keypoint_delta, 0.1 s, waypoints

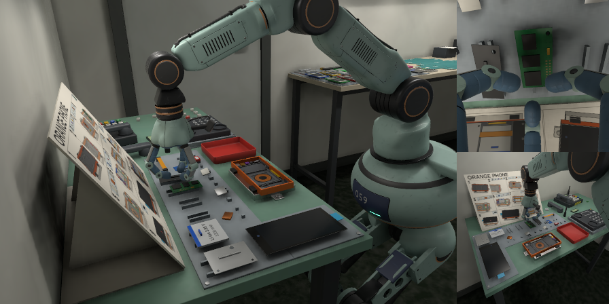R -136 357 722, 1 100 1, -22 1 -98, 29, tips 0 -22 132, 19 11 133, -20 11 132. Base. Camera 394, -2 38 92, 100 4 0

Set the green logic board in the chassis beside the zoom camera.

R499511500492500500500499498t500500500i500500499m500500500 B500500500
